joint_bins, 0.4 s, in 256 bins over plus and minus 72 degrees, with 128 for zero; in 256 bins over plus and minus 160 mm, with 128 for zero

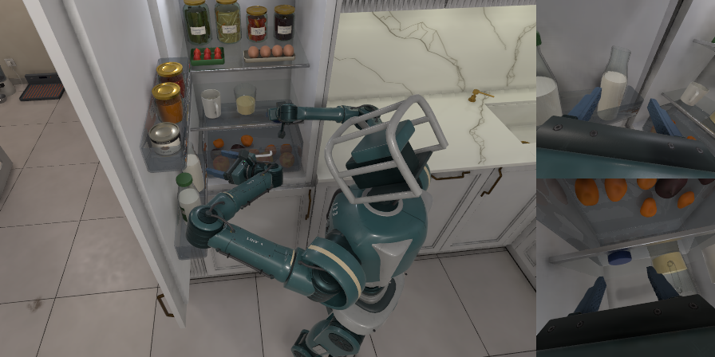R joints 85 48 -80 93 -147 88 -98, 631 -357 272, 63 -51 -58, 63 77 0, 72. L joints 106 22 -104 116 22 -99 -72, 551 75 354, 97 19 -16, 20 -98 3, 81. Torso joints 486. Camera -93 624 1145, 43 -54 -72, -78 -62 0

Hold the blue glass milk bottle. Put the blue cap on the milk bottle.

128 128 128 128 128 128 128 167 128 127 129 128 132 119 127 188 128
